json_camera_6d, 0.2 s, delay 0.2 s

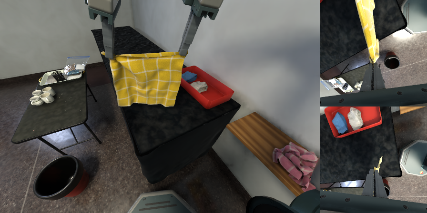R 79 -193 398, -18 54 82, 6 84 -54, 3. L -166 -176 381, -30 53 79, 4 84 -54, 3. Base. Head -6 46. Camera 524, 0 -70 -72
{"right": {"position": [0.079, -0.193, 0.398], "rotation": [0.981, 0.045, 0.187, 0.064, 0.839, -0.540], "gripper": 0.003}, "left": {"position": [-0.166, -0.176, 0.381], "rotation": [0.953, 0.131, 0.273, 0.040, 0.839, -0.543], "gripper": 0.003}, "base": [0.000, 0.000, 0.000], "head": [-0.099, 0.799]}

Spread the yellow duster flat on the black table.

{"right": {"position": [0.083, -0.194, 0.400], "rotation": [0.984, 0.040, 0.176, 0.063, 0.839, -0.540], "gripper": 0.000}, "left": {"position": [-0.168, -0.177, 0.382], "rotation": [0.948, 0.140, 0.284, 0.040, 0.838, -0.545], "gripper": 0.000}, "base": [0.000, 0.000, 0.004], "head": [-0.101, 0.799]}
